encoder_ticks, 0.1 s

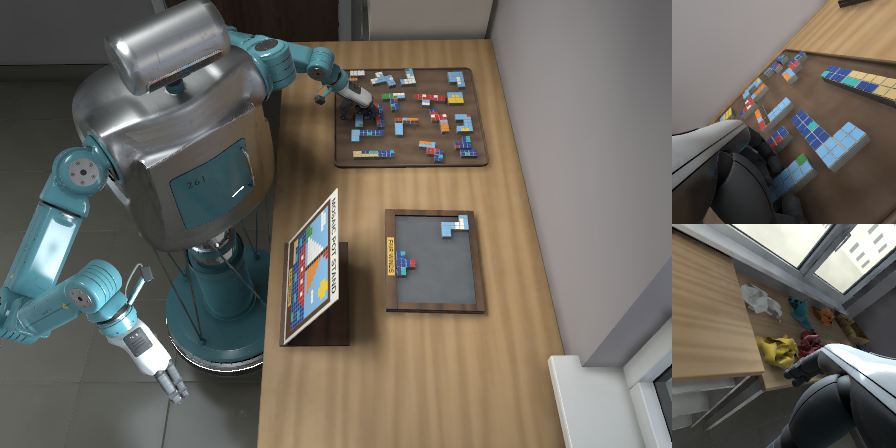R joints 47 56 -13 124 56 -101 36, 474 -329 231, 0 0 -100, 100 0 0, 96, tips 15 -12 123, 21 106 124, 4 106 125. L joints -64 -1 58 135 46 -45 13, 67 514 8, 0 0 -100, -67 -74 0, 17, tips 17 -25 106, 17 -69 107, 6 -44 74. Torso joints 290. Base. Camera 1015 -354 1299, -45 36 -82, 65 76 -2
2587,2683,1900,3464,2687,895,2454,96,15,-12,123,21,106,124,4,106,125,1319,2032,2706,3581,2574,1536,2193,17,17,-25,106,17,-69,107,6,-44,74,290,0,0,2048

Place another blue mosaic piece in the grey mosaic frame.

2586,2683,1900,3464,2686,895,2454,96,15,-12,123,21,106,124,4,106,125,1319,2032,2706,3580,2575,1537,2192,15,17,-27,106,17,-67,107,6,-44,74,290,0,0,2048
